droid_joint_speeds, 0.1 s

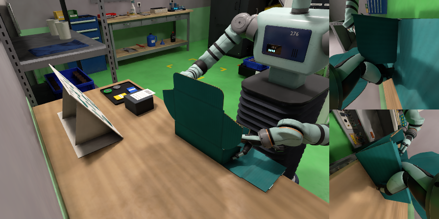R joints 34 33 -27 92 85 -74 -48, 525 -128 819, 41 2 -91, -3 100 1, 5, tips 12 27 104, 17 43 104, 4 44 104. L joints 21 27 -21 99 68 -49 -66, 535 119 826, 72 -8 -69, -5 99 -17, 0, tips 9 -32 103, 16 -41 104, 4 -45 106. Torso joints 252. Base. Camera 1024 427 1355, -48 -71 -52, -81 58 -4

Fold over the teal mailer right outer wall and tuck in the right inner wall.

[-0.09, -0.05, 0.05, -0.12, 0.01, 0.17, -0.32, 0.94, -0.005, -0.045, 0.010, -0.002, 0.025, 0.009, 0.000, 0.015, 0.005, 0.02, -0.01, -0.01, -0.03, 0.00, 0.00, 0.00, 1.00, 0.000, 0.000, 0.000, 0.000, 0.000, 0.000, 0.000, 0.000, 0.000, -0.001, 0.000, 0.000, 0.00]
